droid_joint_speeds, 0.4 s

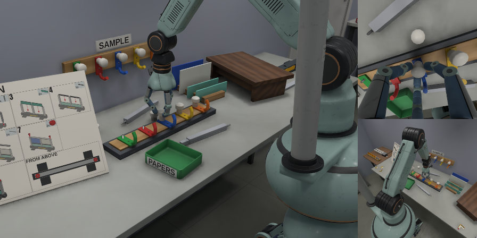R joints -10 39 101 -2 33 150, 481 86 72, -1 0 -100, -75 -66 0, 29, tips 0 -20 147, 19 13 147, -21 12 146. Torso joints 279. Base. Camera -363 905 662, 60 -65 -47, -72 -69 4

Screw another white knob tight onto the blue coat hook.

[0.00, -0.03, 0.02, 0.02, 0.02, -1.80, 0.74, 0.000, -0.012, 0.000, 0.006, 0.004, 0.000, 0.000, 0.002, 0.001, 0.000, 0.000, 0.000, 0.000]
